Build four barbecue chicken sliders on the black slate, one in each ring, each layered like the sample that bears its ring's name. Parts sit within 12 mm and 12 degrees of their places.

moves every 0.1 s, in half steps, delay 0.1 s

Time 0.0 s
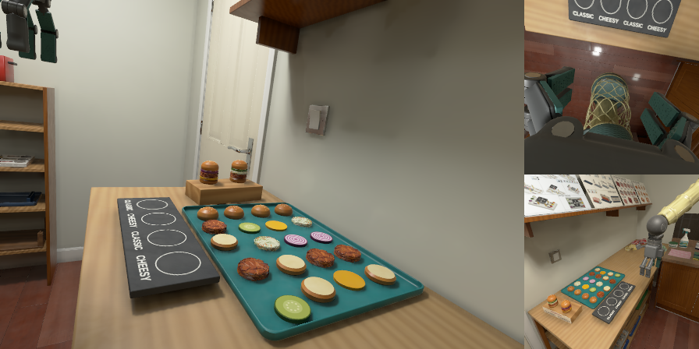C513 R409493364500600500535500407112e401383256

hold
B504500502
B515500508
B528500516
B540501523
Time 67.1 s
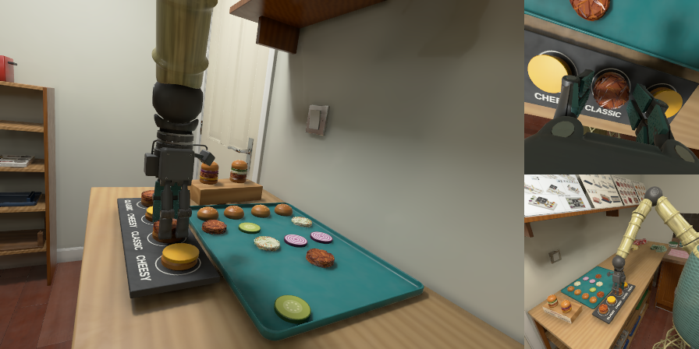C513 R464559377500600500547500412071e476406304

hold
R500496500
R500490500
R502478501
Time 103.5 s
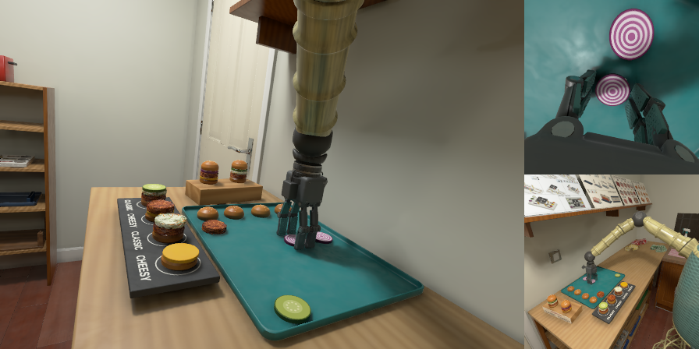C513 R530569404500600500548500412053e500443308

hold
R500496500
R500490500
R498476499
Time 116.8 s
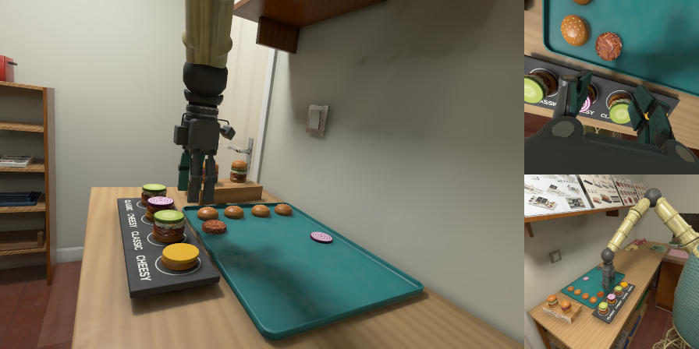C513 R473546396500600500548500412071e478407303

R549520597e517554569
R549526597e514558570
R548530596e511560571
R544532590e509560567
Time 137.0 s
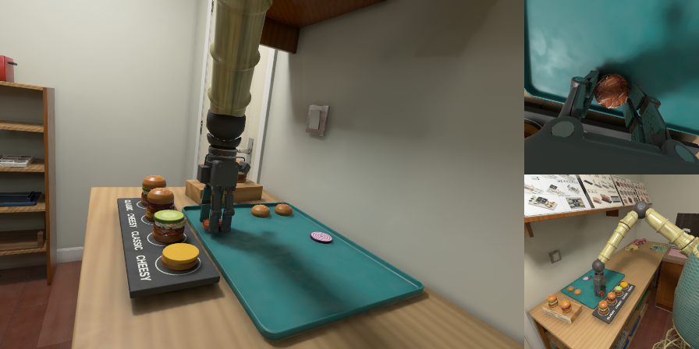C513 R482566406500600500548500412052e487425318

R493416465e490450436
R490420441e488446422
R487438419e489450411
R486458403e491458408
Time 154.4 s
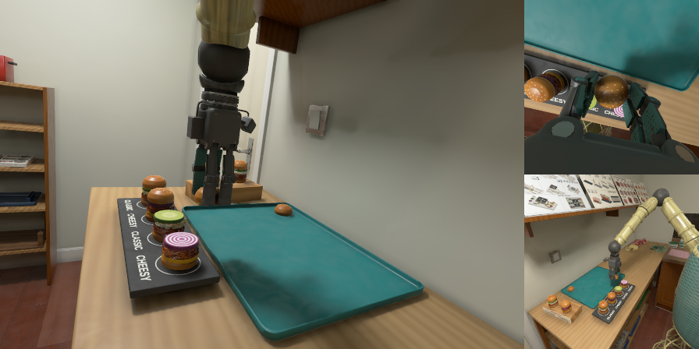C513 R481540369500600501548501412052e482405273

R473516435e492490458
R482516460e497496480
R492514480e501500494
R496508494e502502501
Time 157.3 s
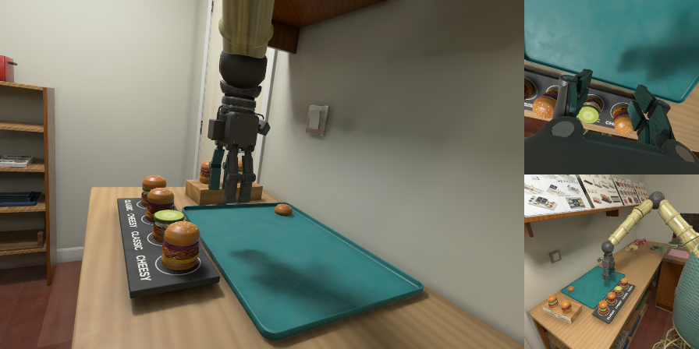C513 R491540386500600499548500412071e487413288

R552512600e514546579
R553514599e512548578
R553516599e509552579
R555518600e507558580
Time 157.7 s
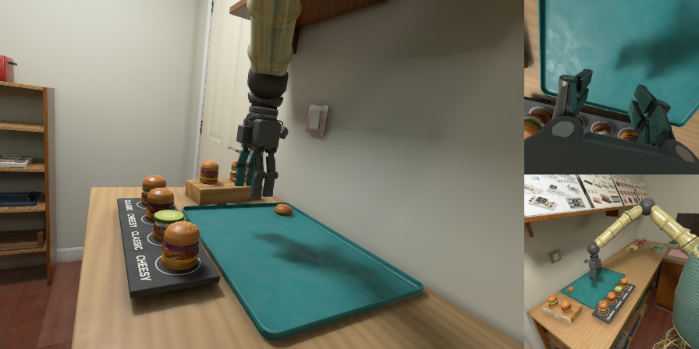C513 R503543407500600499548500412071e490423305

R555520600e503560582
R553524599e500566583
R552526596e498572584
R550532595
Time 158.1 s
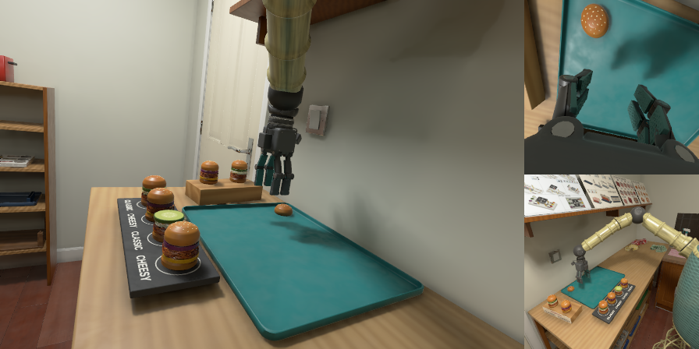C513 R516548432499600499548500412071e491441328

R546536591
R538540580504500493500
R530536556505500489500
R520526531508500488500
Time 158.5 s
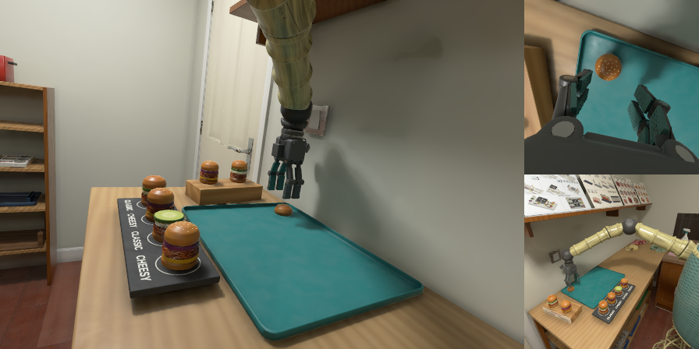C513 R525554448501600500548500412071e488453341

R512516513
R504510502
hold
hold
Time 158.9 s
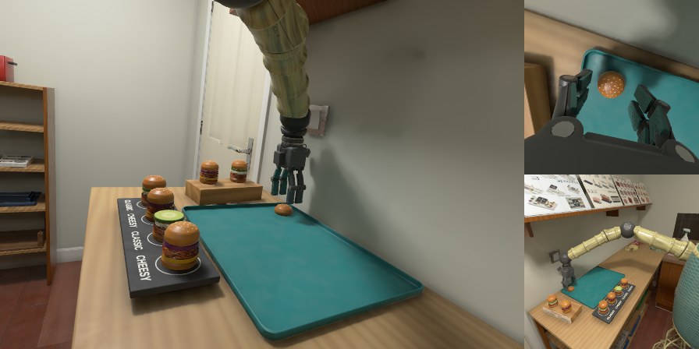C513 R527559452505600503548500412071e487456345

hold
hold
hold
hold
R498506499
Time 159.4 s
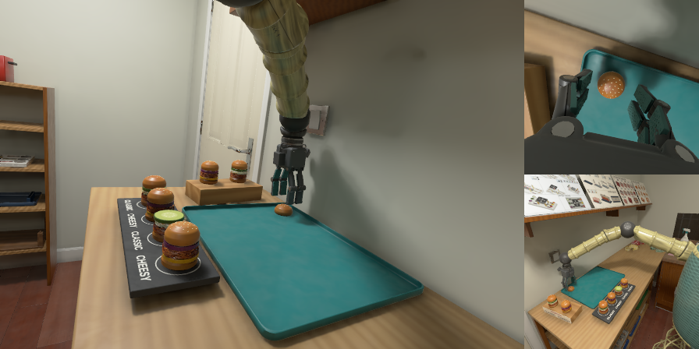C513 R527559452506600503548500412071e487456344

R497516496e507512499
R499532497e509522500
R500540500
R499534502
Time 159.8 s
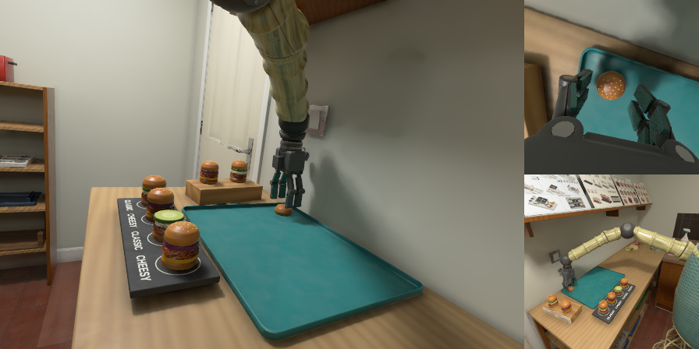C513 R527562452506600503548500412071e488458344

R497522501
R500510500
hold
hold
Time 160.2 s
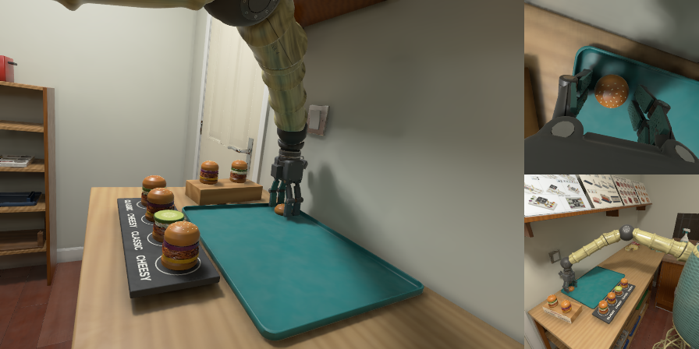C513 R527568452505600503548500412071e488462345

R500500500500500500478
hold
hold
hold
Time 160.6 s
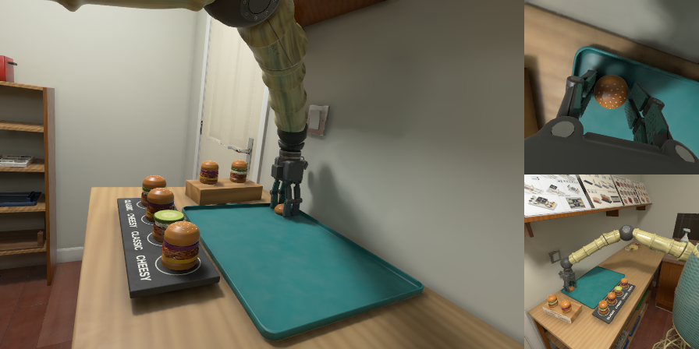C513 R527568452505600503548500412053e488462345

R498498499
R498494499
R498488499
R496474498499500502500
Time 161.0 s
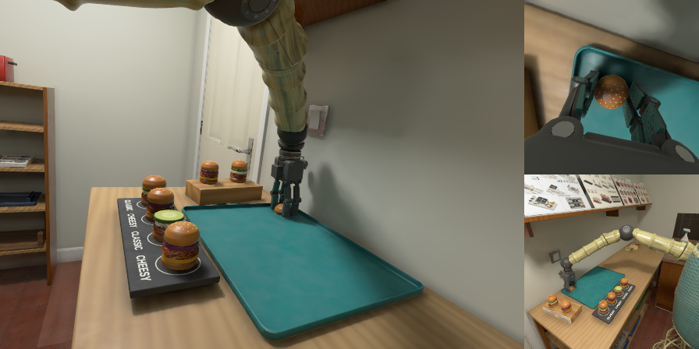C513 R527568452505600503548500412052e488461345

R489458490497500505500
R469452464495500506500
R448452438494500508500e511434443
R436456423e514426429
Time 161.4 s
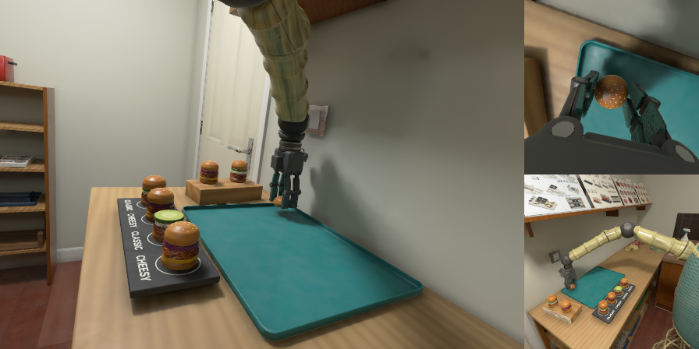C513 R524560448503600501548500412052e488454342

R432462418e508422426
R430468417e500422430
R428468416e494426432
R426470415e491430433
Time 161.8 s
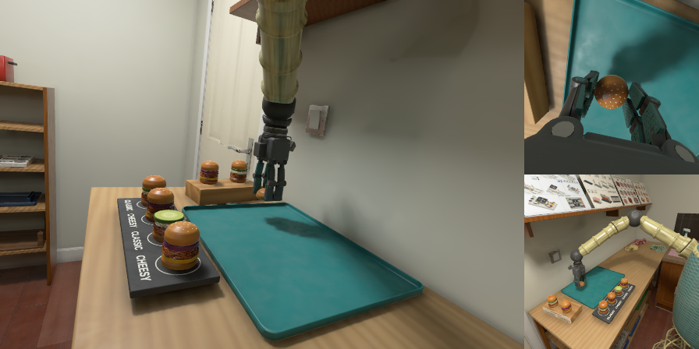C513 R510552432501600501548500412052e490437326

R428472416e488434436
R428474416e485438436
R428476416e484442438
R426478415e482444439
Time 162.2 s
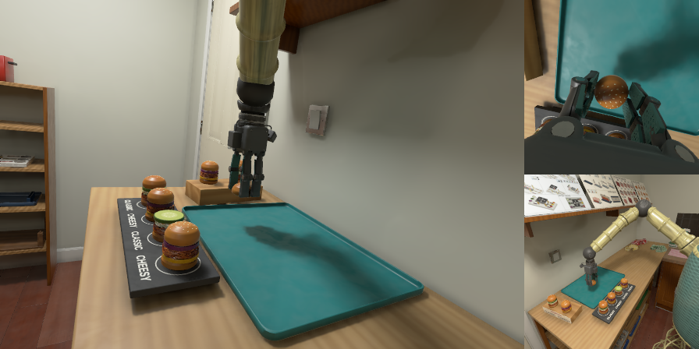C513 R492545411501600501548500412052e486418309

R427480414e479448440
R426482415e476452441
R428482416e474454444
R431488420e474458449
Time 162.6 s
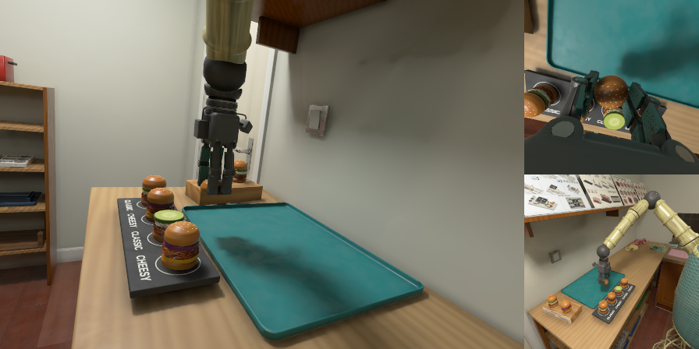C513 R477541393501600501548500412052e480407296

R436494427e477466457
R452502444e485478472
R471506465
R486508484
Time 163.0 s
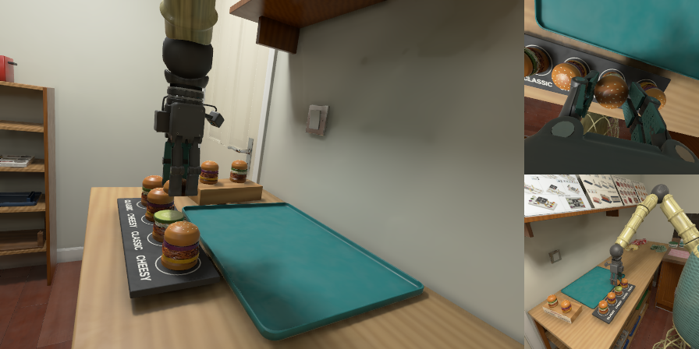C513 R465540379501600500548500412052e476401289

R494506495
hold
hold
hold
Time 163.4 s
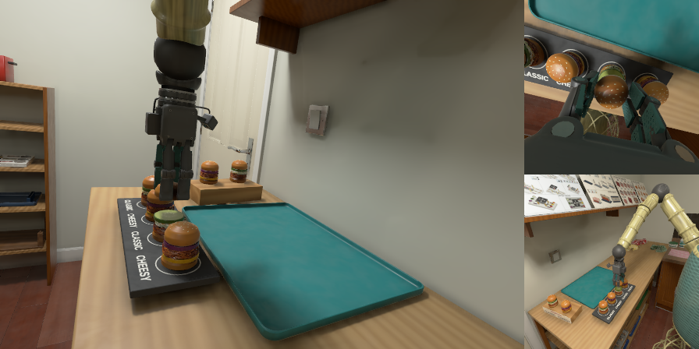C513 R464541377500600500548500412052e476401289

R501510503
R503520504
R504532502
R502538501e509514522
